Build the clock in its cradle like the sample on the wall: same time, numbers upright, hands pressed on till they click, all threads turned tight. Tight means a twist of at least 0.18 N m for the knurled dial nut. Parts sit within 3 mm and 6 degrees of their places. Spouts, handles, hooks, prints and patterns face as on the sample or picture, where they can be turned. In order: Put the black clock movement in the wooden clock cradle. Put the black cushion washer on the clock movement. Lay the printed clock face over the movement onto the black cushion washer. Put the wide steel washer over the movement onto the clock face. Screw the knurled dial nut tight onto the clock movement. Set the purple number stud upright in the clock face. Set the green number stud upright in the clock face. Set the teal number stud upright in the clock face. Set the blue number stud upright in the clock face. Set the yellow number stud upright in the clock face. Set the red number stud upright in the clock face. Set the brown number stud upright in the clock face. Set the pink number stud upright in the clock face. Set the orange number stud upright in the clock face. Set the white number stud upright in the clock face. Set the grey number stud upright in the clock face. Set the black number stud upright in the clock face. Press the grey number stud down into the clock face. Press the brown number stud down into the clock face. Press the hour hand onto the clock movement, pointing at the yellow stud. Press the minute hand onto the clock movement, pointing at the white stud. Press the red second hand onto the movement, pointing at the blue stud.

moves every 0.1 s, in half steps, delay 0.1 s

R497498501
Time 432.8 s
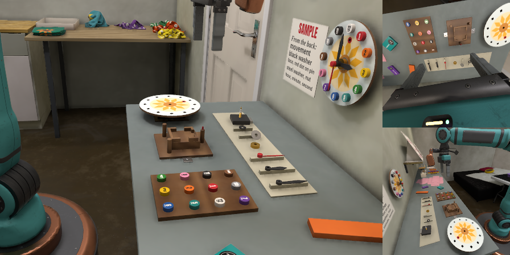C524 R510533436500600500470500595110

hold
E497504
E486522
E471547
E459566
E460564
hold
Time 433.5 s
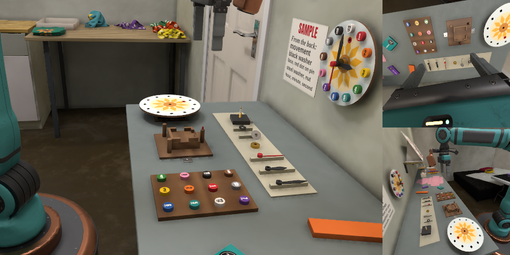C524 R510533436500600500470500595110

hold
hold
hold
hold
hold
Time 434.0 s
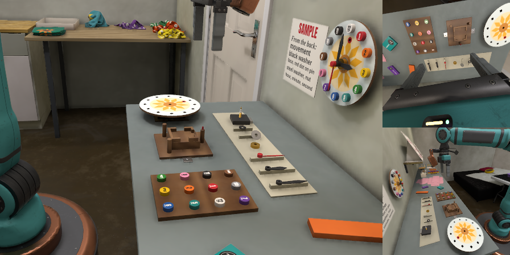C524 R510533436500600500470500595110

hold
B500499500
B500493500
B500483500
B500471500
B501461500
B501452500
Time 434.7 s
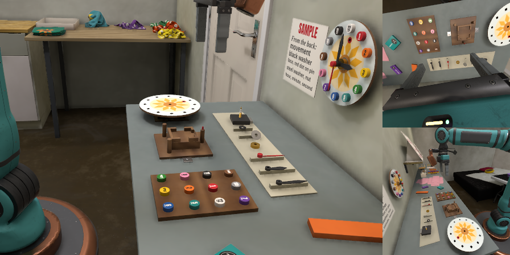C524 R513532427500600500470500595110

B501445500
B500438500
B501432500
B501428500
B501425500
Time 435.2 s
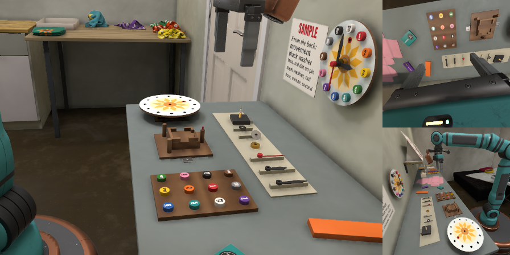C524 R523532398500600500470500595110

B500425500
B501425501
B501428500
B501432500
B500438500
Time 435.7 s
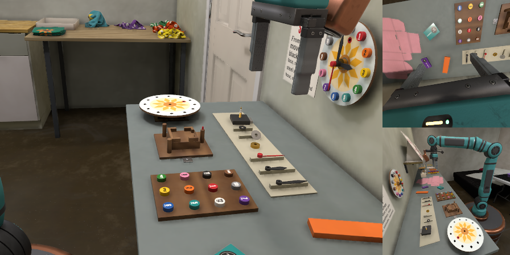C524 R534533363500600500470500595110

B501445500
B501454500
B501463500
B500473500
B500483500
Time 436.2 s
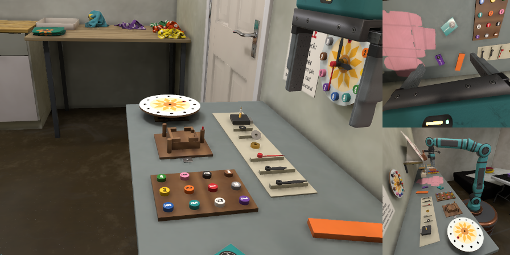C524 R541533342500600500470500595110

hold
hold
hold
hold
hold
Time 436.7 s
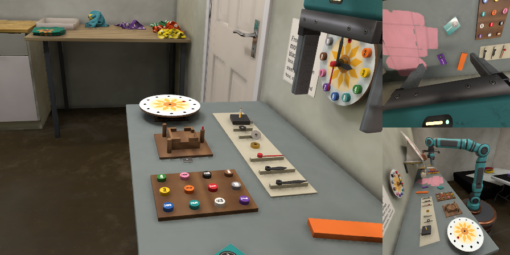C524 R541533341500600500470500595110

hold
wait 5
R498492512
R498490527
R498496558500502500500
R498508592500504500500
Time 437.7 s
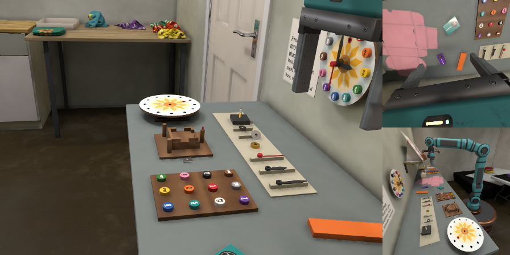C524 R542532344500600500470500595110

R500524620500506500500
R500536640500506500496
R499546648500506500500
R499552652500506500500
R499554651502506501500
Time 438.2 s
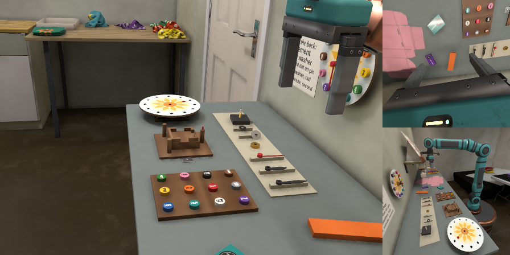C524 R542538368499600499473501596106

R499556653502506499493
R500556653502508499500
R500556653
R499556652502508500500
R501556652502506500494
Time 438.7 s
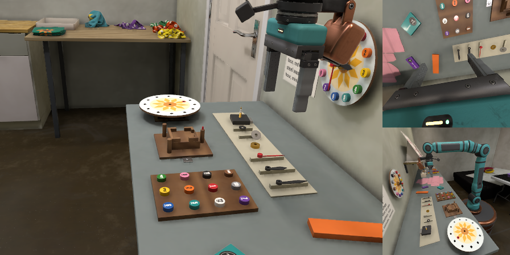C524 R542549396500600500477500597099

R500556652502508500500
R501556652
R501556651500506500500
R500558653500506500493
R501558653502508500500
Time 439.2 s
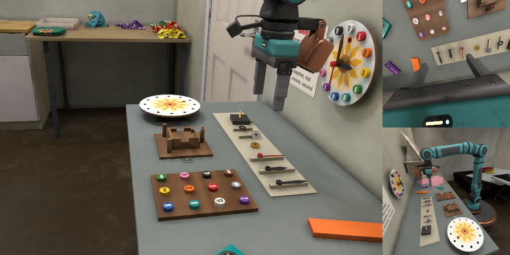C524 R543559424500600499481501598086

R500556653
R502556651502508498500
R501556650502506500494
R502556652502506498500
R500556652502506500500
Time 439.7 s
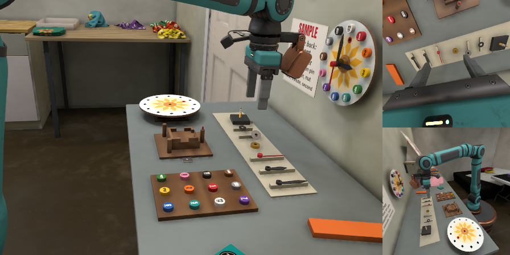C524 R543570452500600500486500599080

R501556652502506500500
R500556649500508500492
R501558647
R501560647500506500500
R501566639502506500500
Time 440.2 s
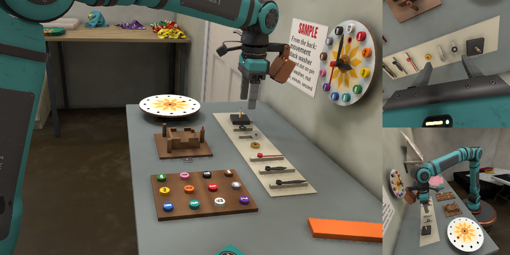C524 R544581480500600499490501599072

R500570625502506500500
R499570598
R498564570
R499550542
R498532522
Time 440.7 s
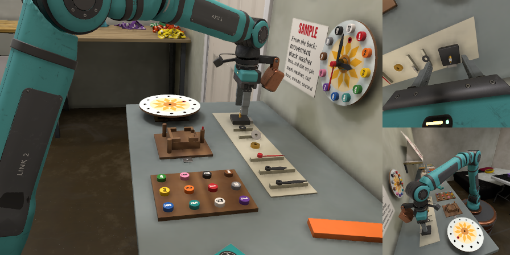C524 R544594498499600499493501600072

R499516508
R500506502
hold
hold
hold
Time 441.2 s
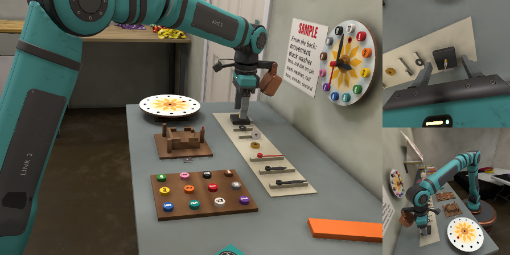C524 R544597500500600500493500600072

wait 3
R498494496
hold
R498492496
R498494496
hold
hold
R500506496
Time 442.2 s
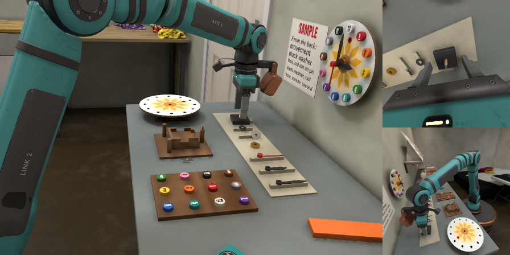C524 R544596499500600500493500600072

R500516496
R500526496500502498500
R500528498
hold
hold
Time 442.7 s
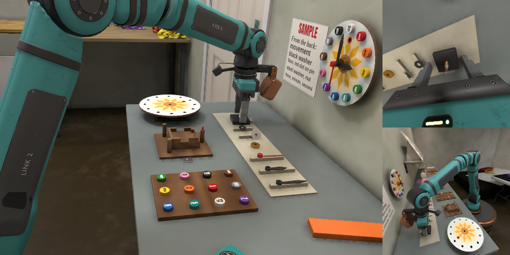C524 R544600499500600500493500600072

hold
R498498498502500500476
hold
hold
hold
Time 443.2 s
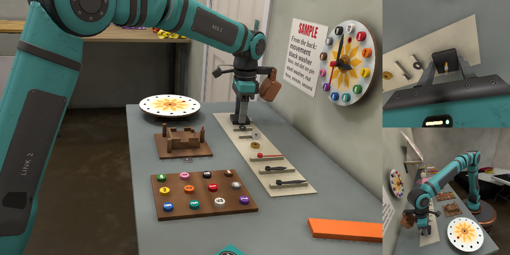C524 R544601499500600500493500600054

hold
R500498498500500500492
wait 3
R498488498
R494474496
R481458481500498500500
R460444461500496500500
R438442438500494500500
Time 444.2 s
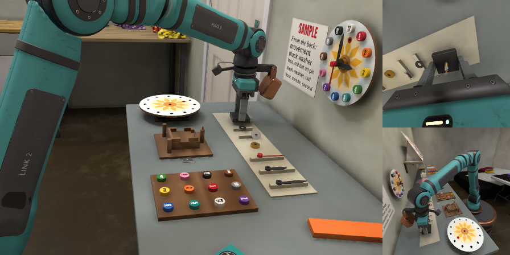C524 R542597497500600500493500600054

R418446418500494500500
R405454406500492500500
R399462399500492500500
R395466397500492500500
R395468396500492500500
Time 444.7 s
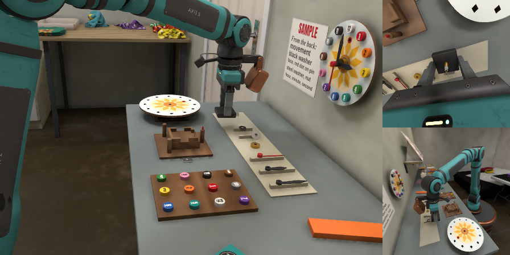C524 R526589481500600500488500599054

R395470397500492500500
R394474396500492500500
R397484399498492502500
R403496403498492502500
R418514418498492502500
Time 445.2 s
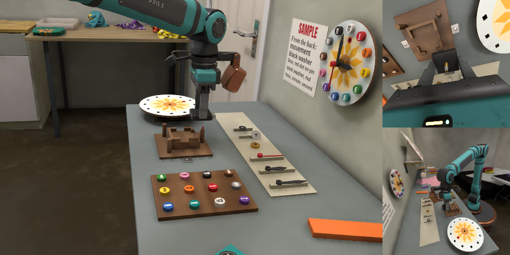C524 R507585463500600500483500599054

R436528436500494500500
R457534458
R476530475
R488520487
hold
